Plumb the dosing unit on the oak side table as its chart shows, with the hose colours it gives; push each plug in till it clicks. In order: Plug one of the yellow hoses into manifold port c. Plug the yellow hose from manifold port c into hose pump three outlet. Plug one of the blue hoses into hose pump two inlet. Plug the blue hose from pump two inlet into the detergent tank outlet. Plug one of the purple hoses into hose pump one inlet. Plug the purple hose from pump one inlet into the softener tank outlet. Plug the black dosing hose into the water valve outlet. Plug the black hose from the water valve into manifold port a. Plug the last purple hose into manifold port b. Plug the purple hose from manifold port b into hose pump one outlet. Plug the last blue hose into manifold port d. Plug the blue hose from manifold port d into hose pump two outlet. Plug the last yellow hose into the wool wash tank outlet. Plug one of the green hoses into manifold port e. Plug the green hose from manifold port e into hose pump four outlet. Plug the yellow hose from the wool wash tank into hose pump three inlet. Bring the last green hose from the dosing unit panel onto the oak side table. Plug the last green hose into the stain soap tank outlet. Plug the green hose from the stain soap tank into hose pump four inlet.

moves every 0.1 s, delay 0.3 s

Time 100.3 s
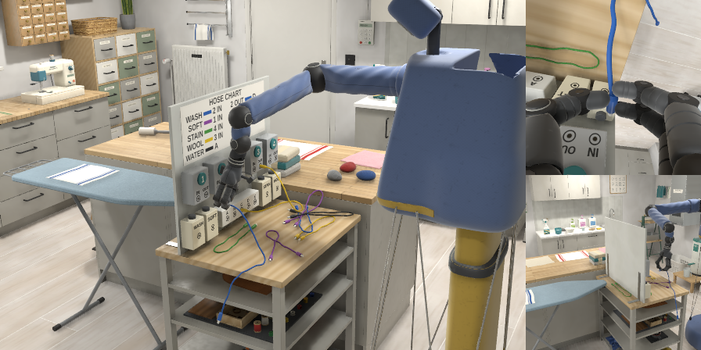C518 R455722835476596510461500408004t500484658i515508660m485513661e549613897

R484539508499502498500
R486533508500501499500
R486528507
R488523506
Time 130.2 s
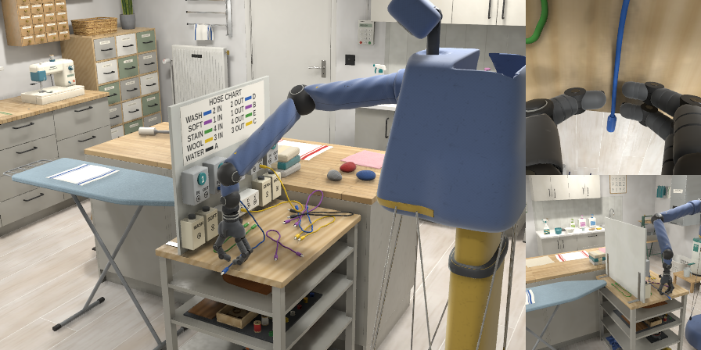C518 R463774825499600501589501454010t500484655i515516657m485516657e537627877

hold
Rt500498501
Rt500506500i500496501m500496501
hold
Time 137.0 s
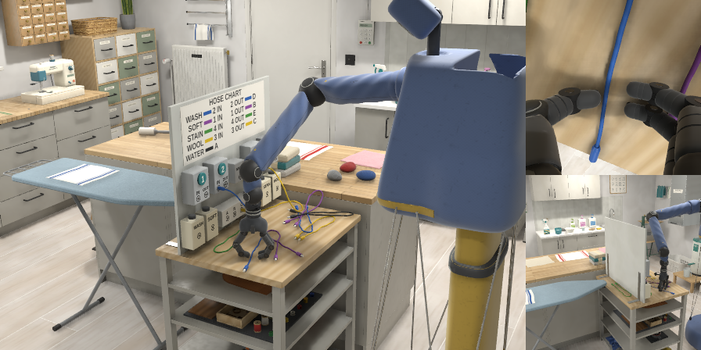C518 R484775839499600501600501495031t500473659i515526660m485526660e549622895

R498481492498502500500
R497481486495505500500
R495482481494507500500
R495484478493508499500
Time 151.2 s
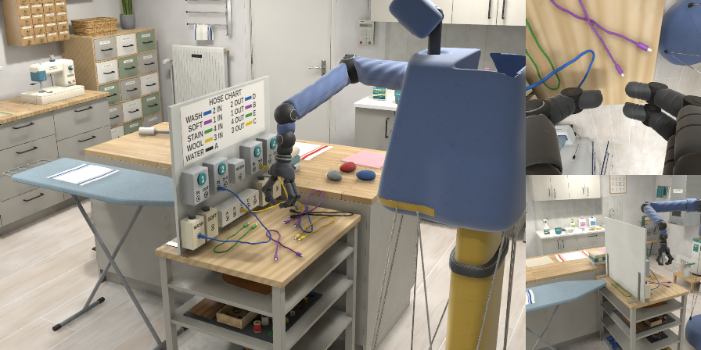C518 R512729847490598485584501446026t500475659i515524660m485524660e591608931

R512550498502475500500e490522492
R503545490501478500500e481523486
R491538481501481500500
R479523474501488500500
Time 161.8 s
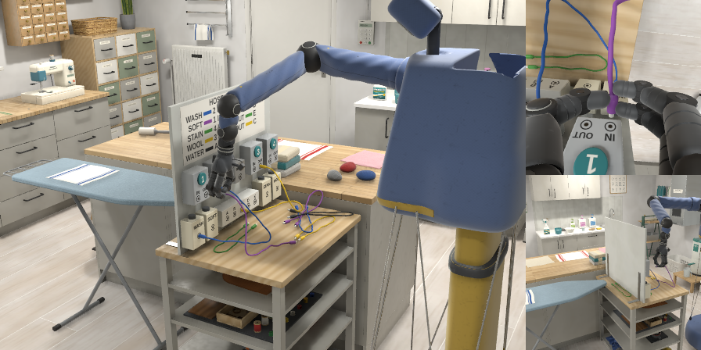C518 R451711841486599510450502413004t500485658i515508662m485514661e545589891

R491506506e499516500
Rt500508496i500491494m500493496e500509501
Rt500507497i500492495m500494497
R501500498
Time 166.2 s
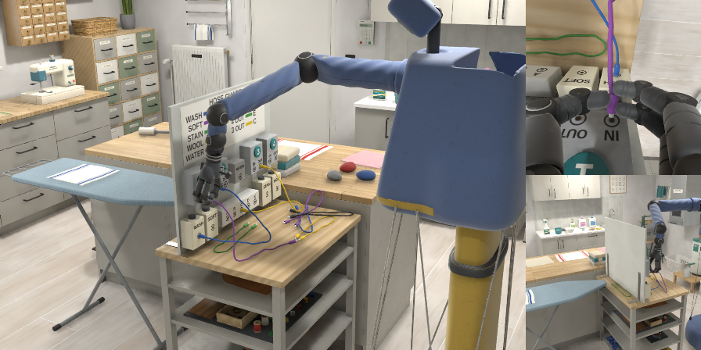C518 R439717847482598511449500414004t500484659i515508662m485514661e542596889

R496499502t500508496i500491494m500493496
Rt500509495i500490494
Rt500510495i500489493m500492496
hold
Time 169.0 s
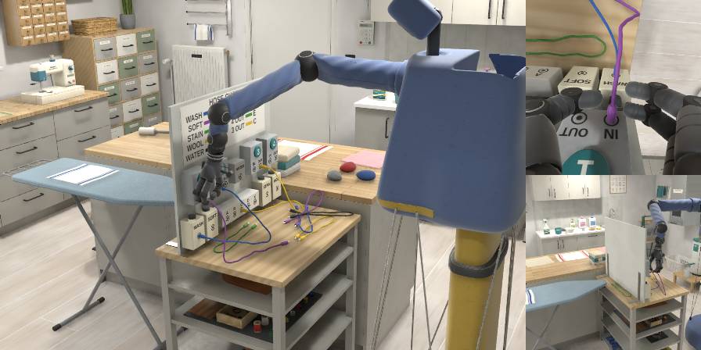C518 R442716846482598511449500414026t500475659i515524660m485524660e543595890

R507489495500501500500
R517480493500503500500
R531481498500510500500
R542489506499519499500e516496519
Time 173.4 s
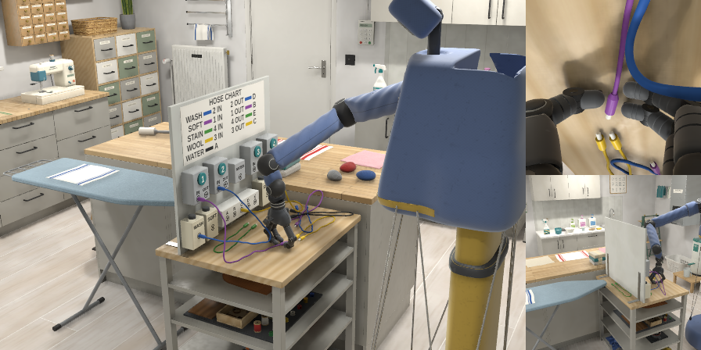C518 R513775866509599510433498575020t500478659i515520659m485521660e584649917

Rt500503500i500497501m500495500
R501501499t500504500i500497501m500495500e497498499
Rt500499500i500497501m500499500
Ri500497502m500501500
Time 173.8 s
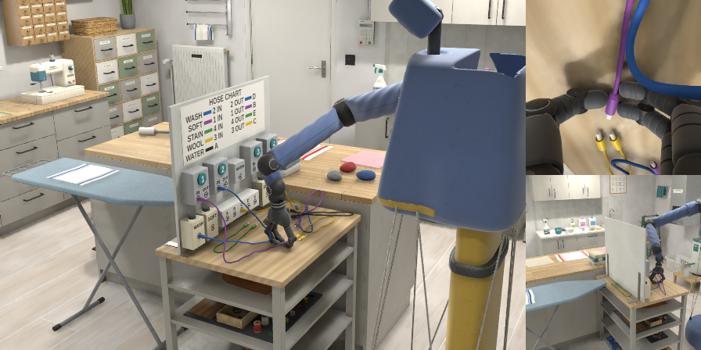C518 R513775866509599510434498575010t500482659i515515659m485515660e584649917

Ri500496501
hold
Ri500496501
hold
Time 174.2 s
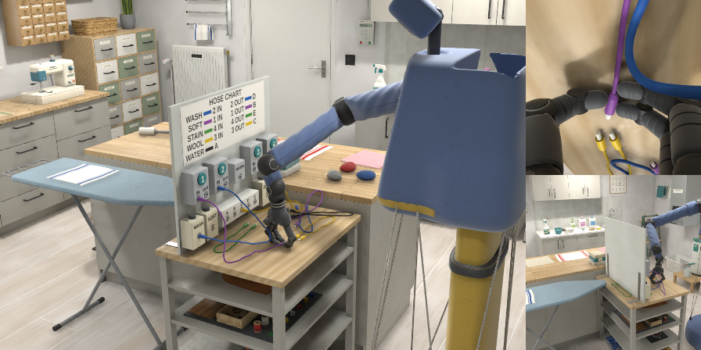C518 R513775866509599510434498575010t500481659i515513659m485514661e583648918

Ri500496501
hold
Ri500496501
Ri500496501
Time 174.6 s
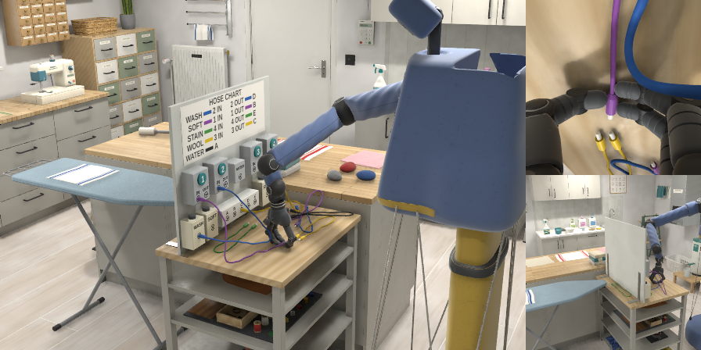C518 R513775866509599510434498575009t500481658i515510659m485515661e583648918

hold
Ri500496501
Ri500496501
Ri500496501
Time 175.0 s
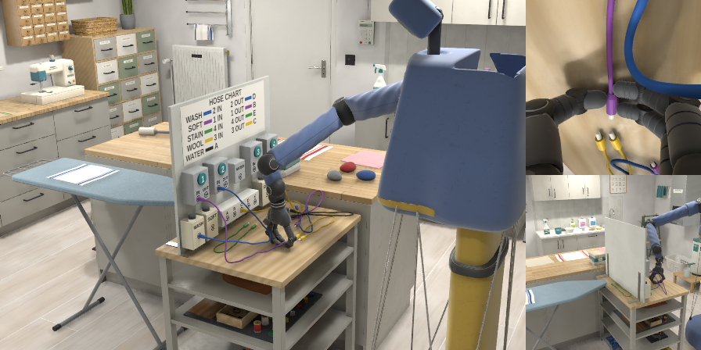C518 R513775866509599510434498575008t500480659i515508659m485515661e583647918

Ri500496501
Rt500505498i500499499m500497498
Rt500510495i500495497m500493496
Rt500514493i500491495m500489495
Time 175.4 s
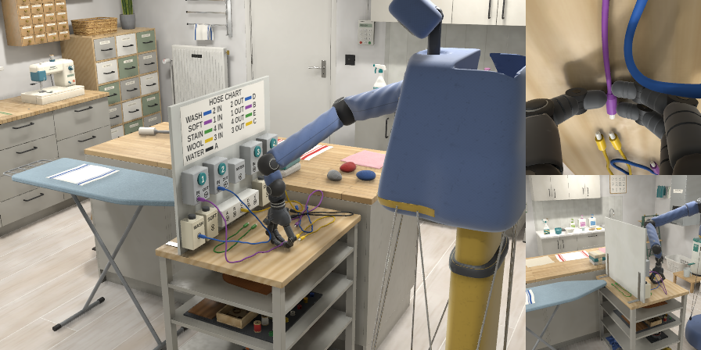C518 R513775866509599510434498575008t500480659i515506660m485515661e583647918

Rt500514493i500490495m500489495
hold
hold
R502499498t500512493m500489495
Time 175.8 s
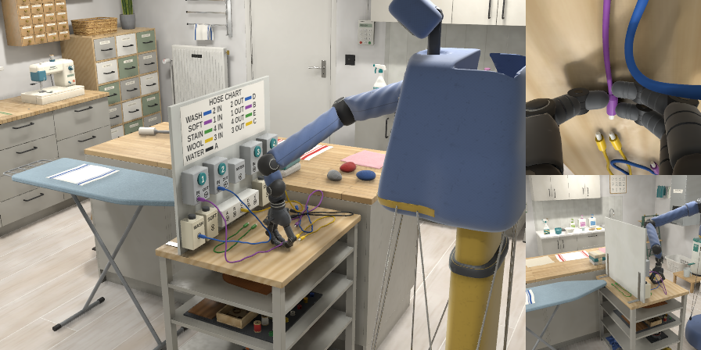C518 R513775866509599510434498575004t500483658i515507659m485513659e583648918

R504489496500499499500t500511494i500491496m500490495e504504501
R508477494500496499500m500491496e508502504
R514466490500490499500t500508496i500493497m500493497e501479509
R520460485501484499500t500507497e490452511
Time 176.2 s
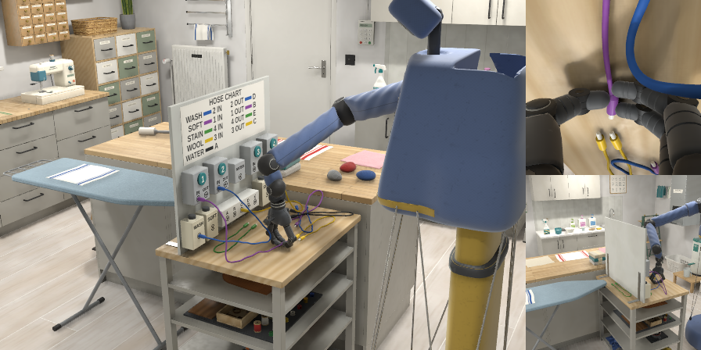C518 R514773866509599510433499574004t500484658i515507659m485513660e584648918

R515462481501479499500t500508496e479444504
R507469480501476498500t500509495i500491495m500492496e471445495
R497476480502475498500t500510495m500491496e467452488
R491481480503475499500e466458483
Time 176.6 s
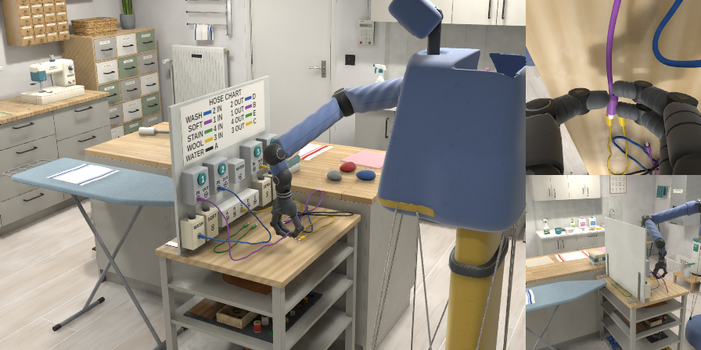C518 R520759860507599513419498558004t500484658i515507661m485513660e581632921

R488483481503475499500e467462480
R488483481502475499500e474473481
R489483481502475499500e482483486
R489483481502475499500e484487486
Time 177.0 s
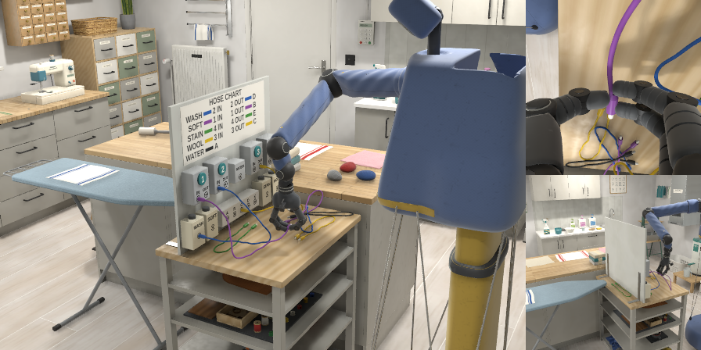C518 R517750852502598518403498524004t500484658i515508661m485513660e566613914

R489484480502475499500e485487487
R487483481502475500500e485484488
R485485483502475500500
R481486488502475500500
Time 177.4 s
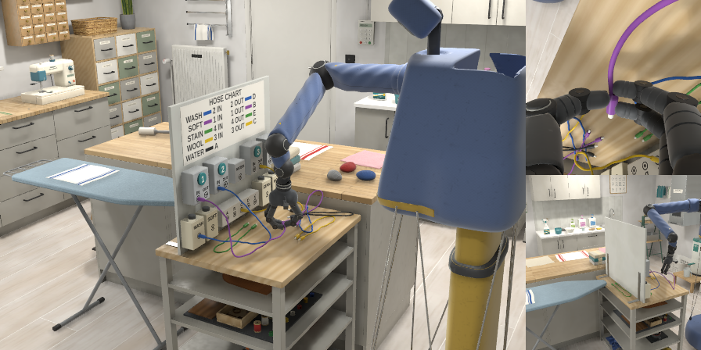C518 R512744845496598521401499487004t500484658i515508661m485513660e558606907

R474488494501476500500
R468491500500476500500e504498504
R461494507499475499500
R456497514498475499500
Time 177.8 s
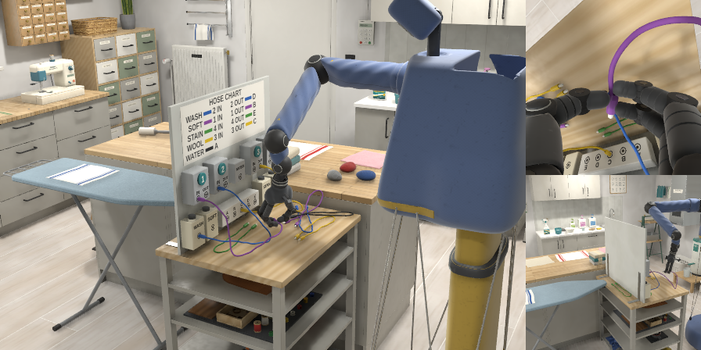C518 R503738840489597521412500452004t500484658i515508661m485513660e554600903

R453500518498477499500
R452502520498479499500
R454508521498484499500e496505497
R456514522499490500500e493510493
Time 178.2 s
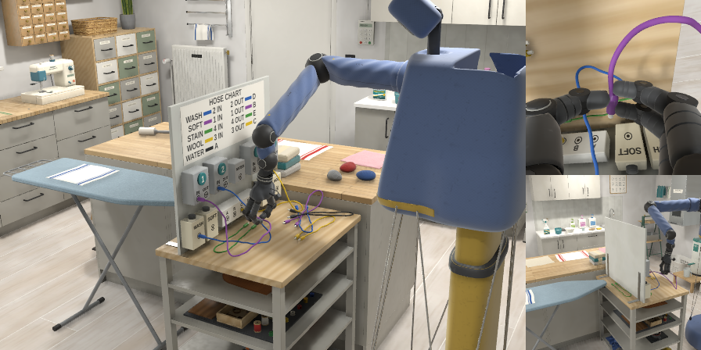C518 R484737845485598514435501424004t500484658i515508661m485513660e556600905

R461520522499496500500
R467524522
R473525519e491520489
R479524515
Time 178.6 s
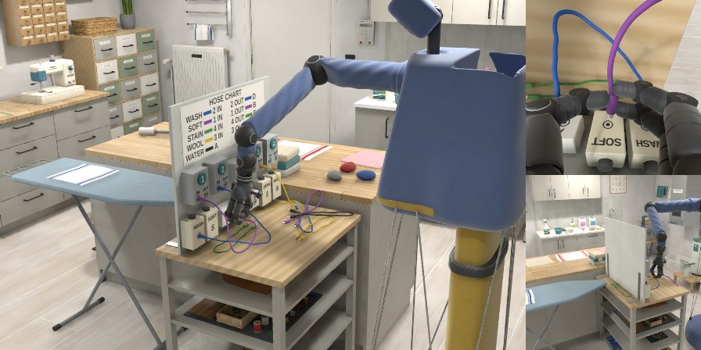C518 R465743855485598510449501414004t500484658i515508661m485513660e553604902

R484520511
R488518508
R494511505
hold
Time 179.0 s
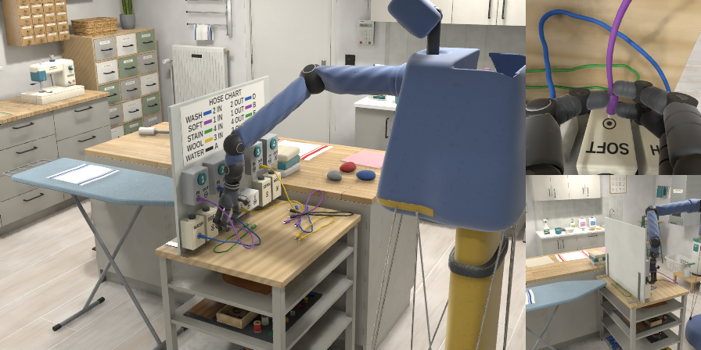C518 R456753862485598509449501414004t500484658i515508661m485513660e549609898

hold
R501499498
hold
hold
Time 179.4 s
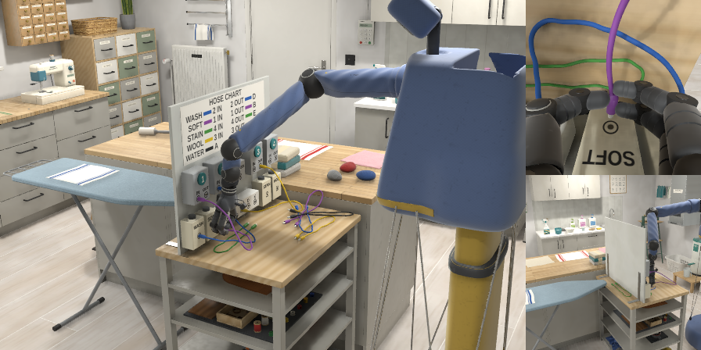C518 R453757864485598510448500414004t500484658i515508661m485513660e548613896

R497497502500497501500
R493495504501496501500
R492496505501497501500
R492497503
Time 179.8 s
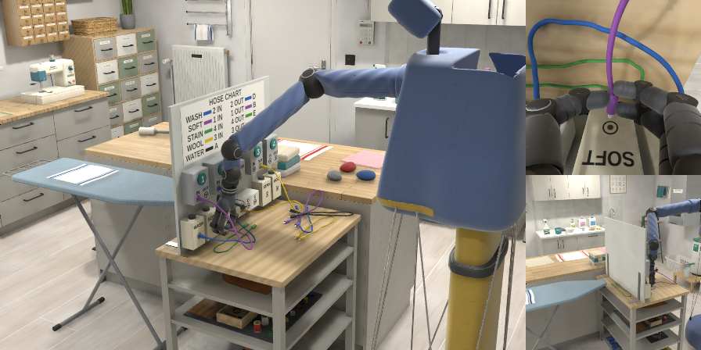C518 R453757864484598510450500414004t500484658i515508661m485513660e549613896

R494498503
R495498502
R496499502
R496498501
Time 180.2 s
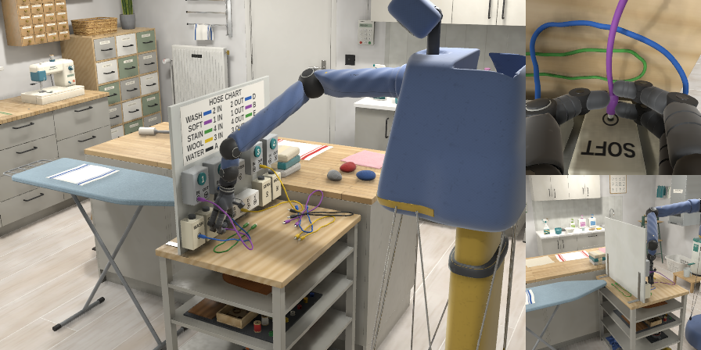C518 R450756866483598510452500412004t500484658i515508661m485513660e548613896

R497498501
hold
hold
R497499501
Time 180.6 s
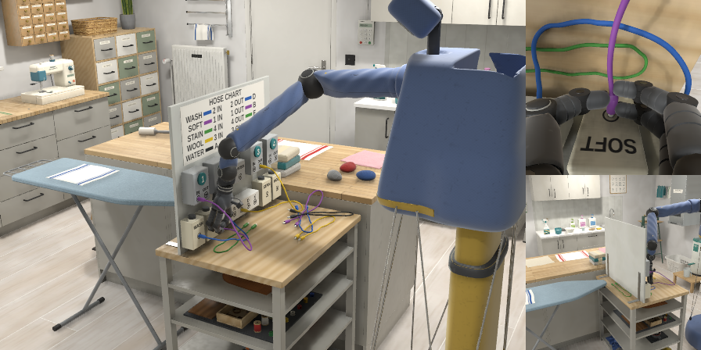C518 R448756867482598510452501412004t500484658i515508661m485513660e547613895

R496499501
hold
hold
hold
hold
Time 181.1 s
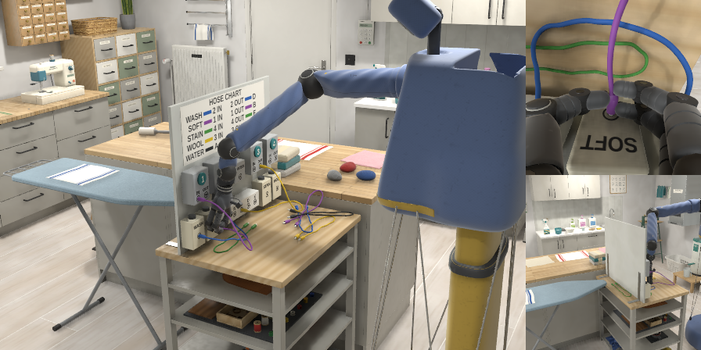C518 R448756867482598510452501412004t500484658i515508661m485513660e547614895

R498498501t500511494i500488493m500490495
R497498501t500517489i500483489m500485491
R495499502t500520487i500481487m500482489e495501494
R493499503
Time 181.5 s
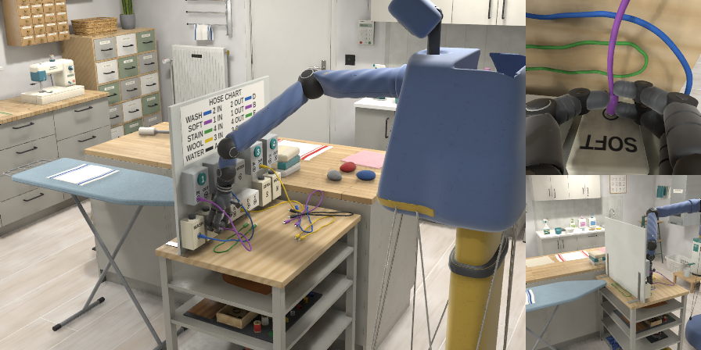C518 R448756867483598510452500412004t500484658i515508661m485513660e547614895

R492498504m500482490
R491498505
Rt500520488i500482488
hold
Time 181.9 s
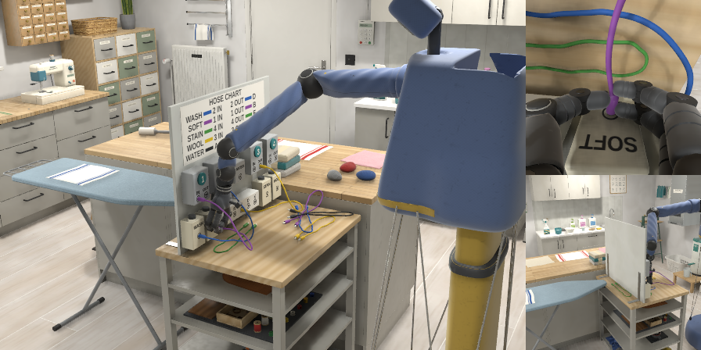C518 R447756867483598510452500412003t500485657i515507661m485513660e546613894

hold
R497497501t500519488i500483488m500483490
R500497499t500512493i500492493m500490494
R501498499t500499498i500506497m500502498
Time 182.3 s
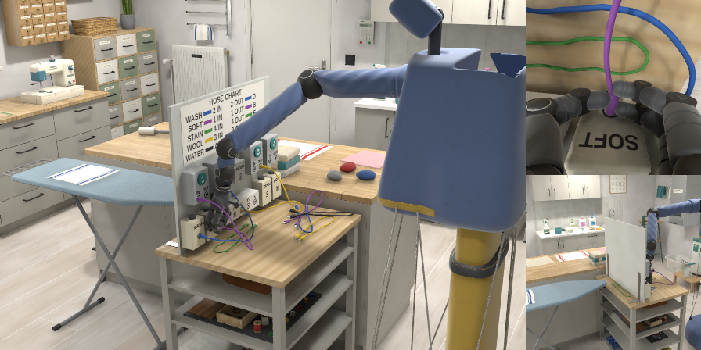C518 R446756868483598510452500412003t500485657i515507661m485513660e546614893

Rt500491501i500515499m500510500
R503497497t500490502i500515499m500511501
R507497495t500490502i500513499m500510501
R510497493t500496501i500506500m500504500
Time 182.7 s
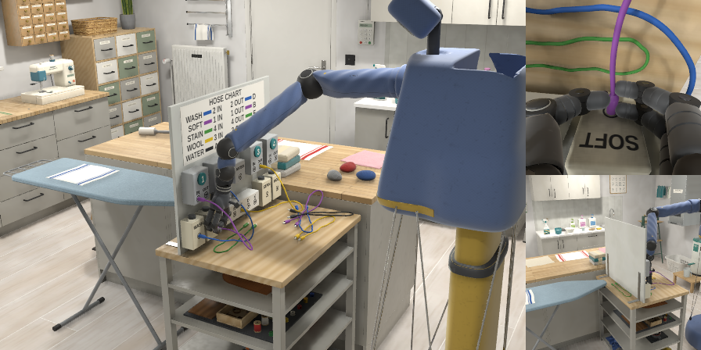C518 R446756868482598510452500412007t500484657i515512661m485515659e546613894

R510497493t500499500i500501500
R510495492t500501500m500499500
R510494493
R507495495
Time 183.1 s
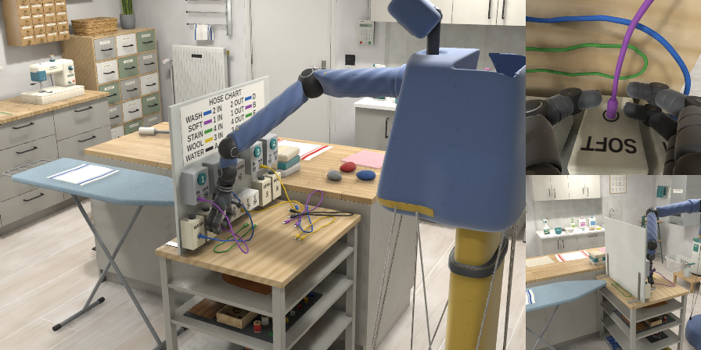C518 R449756866483598510452500412028t500474659i515525659m485524660e547613895

R503497498
hold
hold
hold
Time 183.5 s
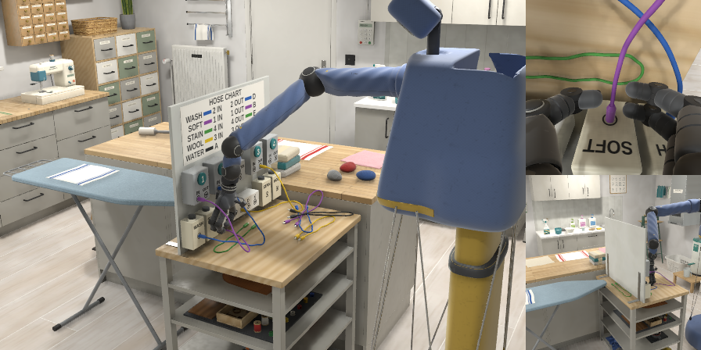C518 R452754864483598510452500412027t500475659i515524660m485524660e549612897

hold
hold
hold
hold
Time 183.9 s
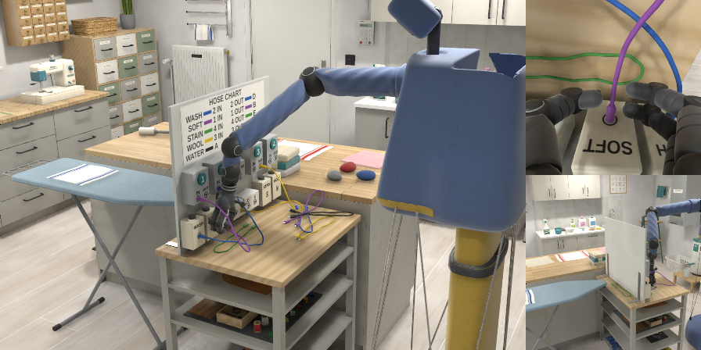C518 R452754864483598510452500412027t500475659i515524660m485524660e549612897

hold
hold
hold
hold
